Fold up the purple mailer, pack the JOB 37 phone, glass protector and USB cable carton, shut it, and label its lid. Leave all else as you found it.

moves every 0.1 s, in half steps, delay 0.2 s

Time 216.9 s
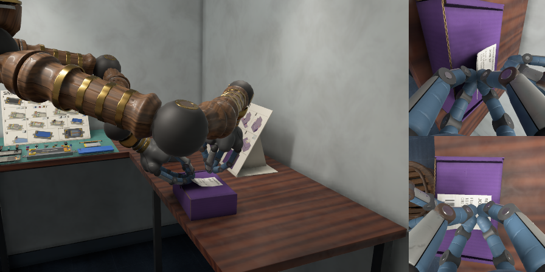C514 R507602544474591533586538465005t500488679i513500680m500513679r487500680e487540424 L487606537572564525520446582002t500511678i511500678m500489679r489501679e404526612

R497522499
R498518501 Lm502512493
R498516501
R496516500 L498498501
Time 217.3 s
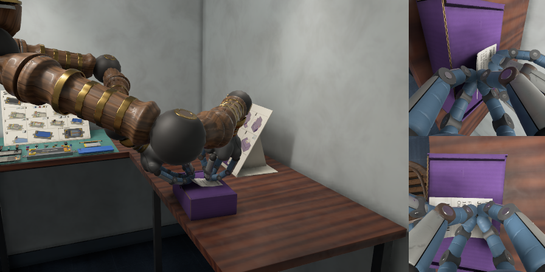C514 R507608544474591533586538465004t500488679i513500680m500512679r487500679e486544424 L487606536572565525520446582002t500511678i511500678m500489679r489501679e404526612

R496518502 Lm502513493r514499492
Rm499502502e500504504 Lm502512493r513499492
Rm498504503r500504501
R495514503500500500500r500505501
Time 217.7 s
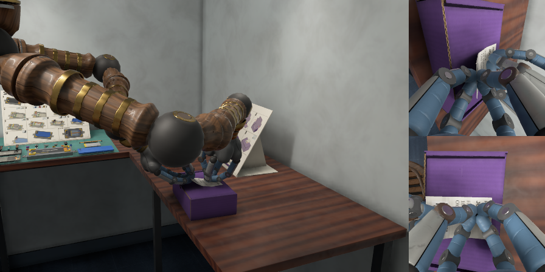C514 R507609544474591534586538465003t500487680i514499680m501509677r489497678e486544424 L487606536572564525520446582002t500511678i511500678m500489679r489501679e404526612

Rm498505503r499506501
Rt500501499m498506503r499507501 Lm500513492
Lt500501500i500501500m500502499r501499499
Rm497507504r499508501 Lt500497499i495500498m500507497r506499497
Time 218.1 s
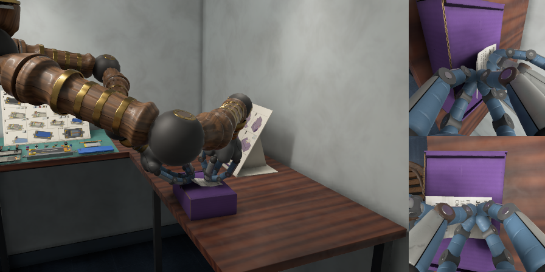C514 R507609544474590534586538465003t500487680i514498680m501509677r488497678e486543424 L487606536572564525520446582002t500511678i511500678m500489679r489501679e404526612

Rm497507504r498509501 L497498504t500493497i491500495m500511494r511499494
Rm497508504 Lt500491495i488500493m500514492r514499492
R495516503r498510501
Rm497509505 Lt500491494i487501492m501516490r515500491
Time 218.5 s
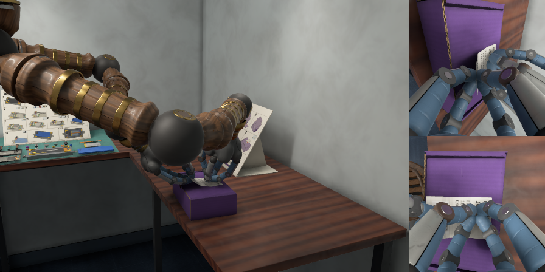C514 R507609544474590534586538465003t500486680i514498680m501509677r488497678e486543424 L487606537572564525520446582003t500511679i511499678m500489680r489500679e404526612

Rm496509505 Lt500490494i485501491m501518489r516500490
Rr499511502 Lt500495497i492500496m500509495r508500496
R495518503m496510506 L498496501t500500501i500499500m500500501r500500501
R495520503r499512502 L498494501t500501500i501500500m500499500r499500500
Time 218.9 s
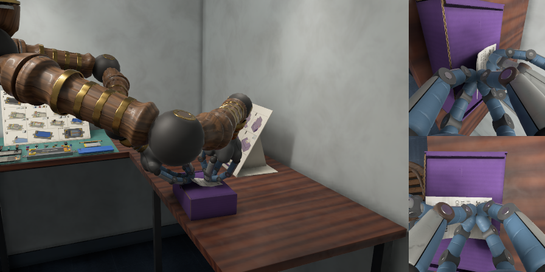C514 R507609544474590534586538465003t500486680i514499680m501509677r488498678e486543424 L487606537572564525520446582002t500511678i510500678m500489679r489500679e404526612

R495522503m496511505r498512501 Lt500502500i502500500m500498500r498500500
R495524503m495511505 L496498502t500502499i502500499m500498499r498500499
Rt500501499m495512505r498513501 L493498499t500503499i502500499m500497499r497500499
Rm495512506 L489498497t500507500i507501500m500490499r493500500
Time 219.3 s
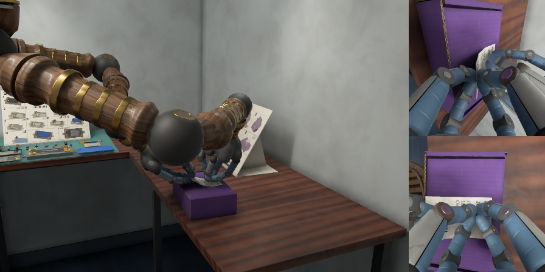C514 R507609544474590534586538465004t500486680i514499680m501510678r489498679e486544424 L487606537572564525520446582006t500513679i513499679m500487680r487500679e404525612

Rm495513506r497514501 L483498493i508501500m500490498
L479496490500502500500i507501501
Rm495514507r496514502 L472496485i503500501m500495498
Rr497515502 L468494483i500500501
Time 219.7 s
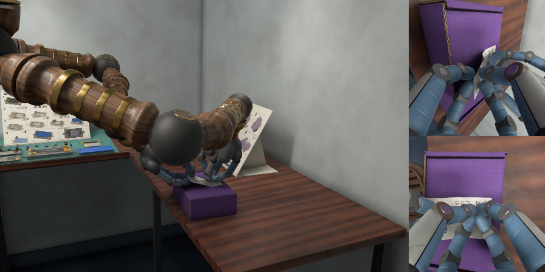C514 R507609544473590534586538465003t500486679i514499680m500509677r489498678e486543424 L486606538572564526519446582022t500520679i520500678m500478679r481500679e404526612

Rm496515508 L474496489i499500500m500501500e502494499
Rm495516508r496515503 L482500496m500503501e502494499
Rm495516507r495515502 L485500497m500504501e500500500
Rm495517507 L487500496e499508498
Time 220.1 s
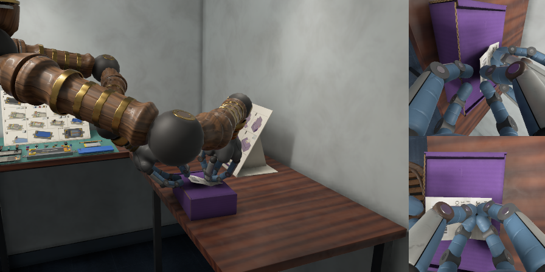C514 R507609544474590534586538465004t500486679i514499680m500510678r489499678e486544424 L481605535573564525520446582025t500520679i521500679m500476678r479500679e404525612

Rr494515502 L487500498e498506501
Rm495517508 L490500498e500502500
Rm495518508r494515503
Rr493515503
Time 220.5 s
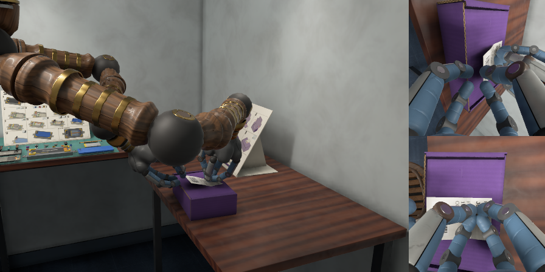C514 R507609544474590534586538465004t500487679i514499680m500510677r489499678e486544424 L478605534573564524520446582022t500520679i521500679m500479679r479500679e404526612

hold
Rm496519509
Rr492514503
Rm496520509 L497498499t500503500i503500500m500497500r497500500
R494520501 L484490495t500509500i508500500m500492500r491500500
R493516499m496521509r492515503 L466478491t500514500i513500500m500486500r486500500
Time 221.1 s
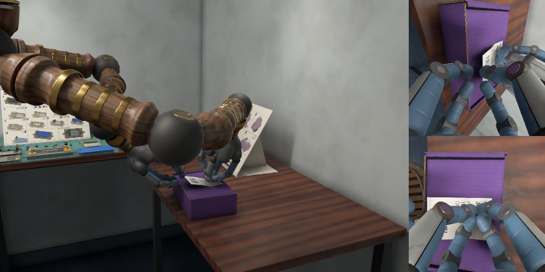C514 R507609544474590534586538465004t500487679i514499680m500510678r489499678e486544424 L478605534572564525520446582021t500520679i521500679m500479679r479500679e404526612

R487512498r492514503 L451464485499500503500i511500500
R482510496m496521509r492513503 L443454482
R476512492r492510503 L445448481498500505500
R469514492r493509503 L449444484497498508500e504472503
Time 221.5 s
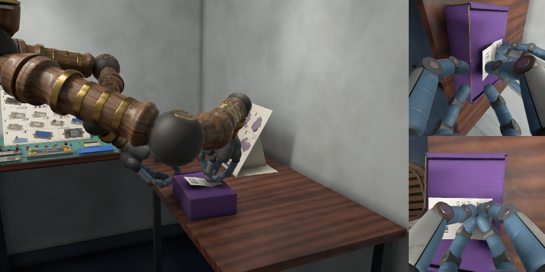C514 R506608544474590534586538465007t500487679i513499680m501514679r488505679e486544423 L470600531572565524521447582048t500534679i533500679m500467679r467500679e404524613

R463516490m492515507 L458450488498498510500
R462516488m490514506r493503504 L469460489497500508500
R463516490m489513505r492499504 L484478495498500505500
R461518491m488511505r492497505e493510490
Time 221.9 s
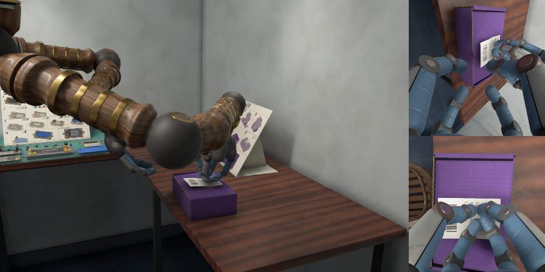C514 R501608542475591534586537465010t500487679i513500680m505516681r489514678e484544419 L460589528568570523524449583050t500535679i534500679m500465679r465500679e404519613

R459518490m487510505r492495505 L498500501
R460516489m486510504r492495505
R461514491m485510504r492495504
R464512492m485509503r493496504
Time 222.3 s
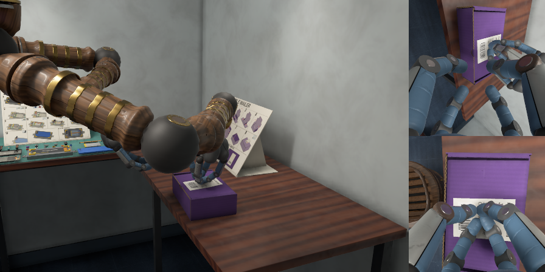C514 R496608541476591534586536465009t500487679i513499680m505515681r489511678e483545417 L459587527567571523525450583050t500535679i534500679m500465679r465500679e404519613

R470500491m486509503r493495503
R476486492t500497500i502500499m488512503r492495502
R486466487t500492500i508500499m492517502r490495500e503482489
R495450478t500487500i513500499m494519499r490498497e504472482
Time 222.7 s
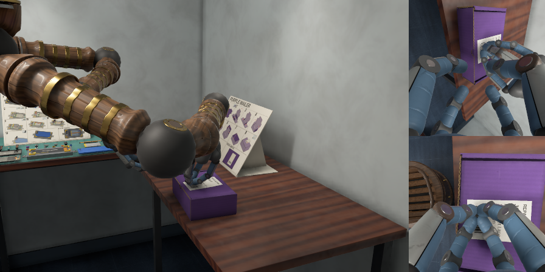C514 R489608538475591534586537465010t500487679i513500680m494517681r482503682e482546413 L459587527567571523525450583050t500535679i534500679m500465679r465500679e404519613

R503444458t500484500i517500500m509511497r487500497e496474466
R508446437t500483500i518500500m512509497r485501498e488476452
R510448425t500486500i516500501m511507498r486500500e480478440
R511452418r491500500e476476436
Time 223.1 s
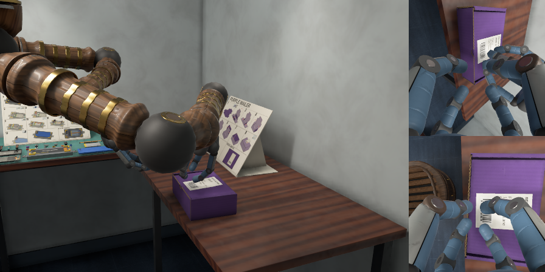C514 R489597531474591534586537465044t500471679i527500678m493534680r471500679e481540405 L459587527567571523525450583050t500535679i534500679m500465679r465500679e404519613

R513454417r496500500e474478441
R513456421m501501500e473478444
R509462435m500499500r501500500
R505470450m500499500r501500500
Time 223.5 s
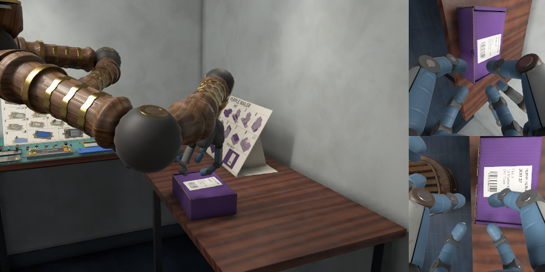C514 R492587513474590534586537465061t500460679i539500679m500540679r460500679e474535390 L459587527567571523525450583050t500535679i534500679m500465679r465500679e404519613

R502484474
hold
hold
hold
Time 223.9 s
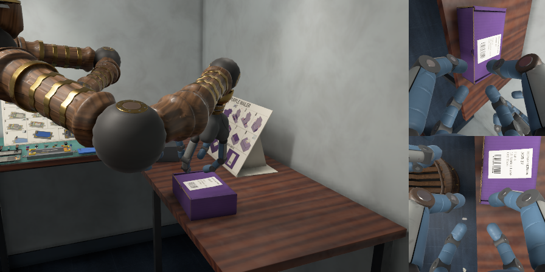C514 R494582504474590534586538465060t500460679i540500679m500540679r460500679e471533385 L459587527567571523525450583050t500535679i534500679m500465679r465500679e404519613

hold
hold
hold
R496498502 L496500497
hold
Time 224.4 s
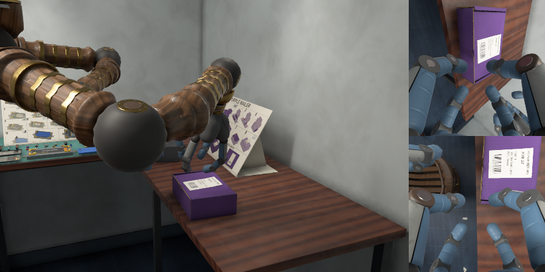C514 R494582504474590534586538465060t500460679i540500679m500540679r460500679e471532386 L459587527567571523525450583050t500535679i534500679m500465679r465500679e404519613

hold
R496498500
hold
hold
hold
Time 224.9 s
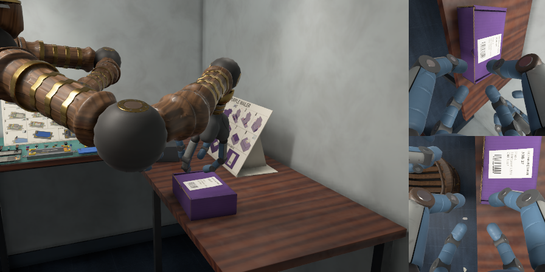C514 R494582504474590534586538465060t500460679i540500679m500540679r460500679e471532386 L459587527567571523525450583050t500535679i534500679m500465679r465500679e404519613

hold
hold
hold
hold
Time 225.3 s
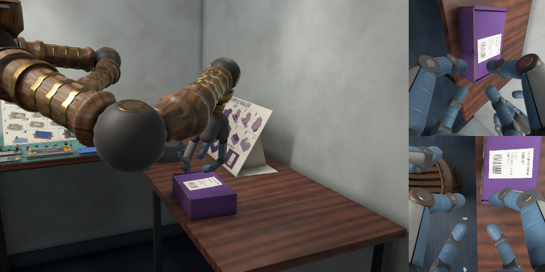C514 R494582504474590534586538465060t500460679i540500679m500540679r460500679e471533386 L459587527567571523525450583050t500535679i534500679m500465679r465500679e404519613

hold
hold
hold
hold
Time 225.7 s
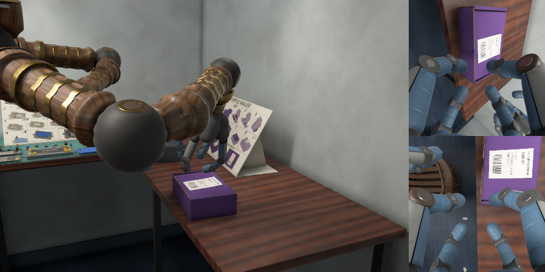C514 R494582504474590534586538465060t500460679i540500679m500540679r460500679e471533386 L459587527567571523525450583050t500535679i534500679m500465679r465500679e404519613

done
